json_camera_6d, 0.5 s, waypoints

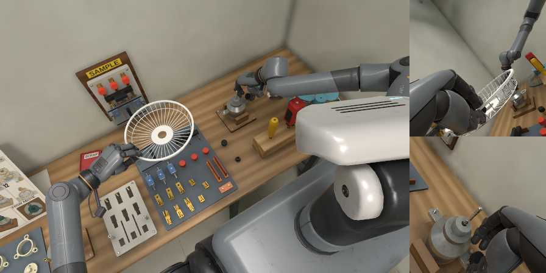R 164 -166 1036, 10 50 86, -77 -52 38, 31, tips 12 19 124, 25 66 124, 6 66 125, -13 41 62. L -213 61 793, 50 -12 86, -41 84 35, 0, tips 17 -42 123, 24 -54 124, 6 -51 124, -14 -43 57. Base. Camera 928, -9 -49 -87
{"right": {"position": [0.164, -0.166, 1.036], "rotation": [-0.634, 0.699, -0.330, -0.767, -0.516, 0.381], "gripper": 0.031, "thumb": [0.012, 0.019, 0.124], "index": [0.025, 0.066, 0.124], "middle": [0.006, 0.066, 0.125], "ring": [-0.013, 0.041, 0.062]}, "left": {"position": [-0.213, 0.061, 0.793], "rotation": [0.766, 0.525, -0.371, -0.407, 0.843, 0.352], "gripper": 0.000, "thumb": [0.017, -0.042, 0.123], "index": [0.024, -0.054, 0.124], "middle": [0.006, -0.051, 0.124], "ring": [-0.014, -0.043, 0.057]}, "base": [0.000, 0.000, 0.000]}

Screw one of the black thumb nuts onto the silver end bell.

{"right": {"position": [0.194, -0.158, 1.026], "rotation": [-0.635, 0.698, -0.330, -0.767, -0.518, 0.379], "gripper": 0.013, "thumb": [0.016, 0.027, 0.123], "index": [0.025, 0.064, 0.124], "middle": [0.006, 0.066, 0.125], "ring": [-0.013, 0.041, 0.064]}, "left": {"position": [-0.215, 0.062, 0.794], "rotation": [0.762, 0.525, -0.378, -0.409, 0.844, 0.348], "gripper": 0.001, "thumb": [0.027, -0.088, 0.091], "index": [0.021, -0.022, 0.102], "middle": [0.007, -0.024, 0.104], "ring": [-0.014, -0.043, 0.057]}, "base": [0.000, 0.000, 0.006]}
